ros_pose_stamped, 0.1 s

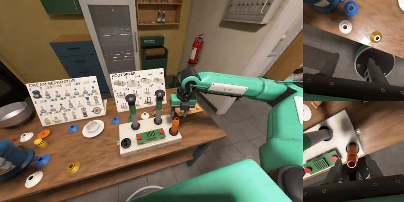R 434 -249 210, 1 0 -100, -25 -97 -1, 54. L 349 448 244, 0 0 -100, 17 -99 0, 68. Base. Head -15 42. Camera 134 -20 619, 72 -19 -67, -26 -97 0
right_pose: {position: {x: 0.4341, y: -0.2494, z: 0.2098}, orientation: {x: -0.992, y: 0.128, z: -0.007, w: 0.003}}
right_gripper: {position: 0.0545}
left_pose: {position: {x: 0.3489, y: 0.4483, z: 0.2445}, orientation: {x: 0.996, y: 0.085, z: 0.001, w: 0.001}}
left_gripper: {position: 0.0681}
base: {forward: 0.0000, left: 0.0000, turn_left: 0.000}
head: {pan: -0.262, tilt: 0.733}

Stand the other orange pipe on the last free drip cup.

right_pose: {position: {x: 0.4760, y: -0.2890, z: 0.2117}, orientation: {x: -0.992, y: 0.128, z: -0.020, w: 0.001}}
left_pose: {position: {x: 0.3490, y: 0.4480, z: 0.2441}, orientation: {x: 0.996, y: 0.085, z: 0.001, w: 0.001}}
base: {forward: 0.0000, left: -0.0002, turn_left: 0.000}
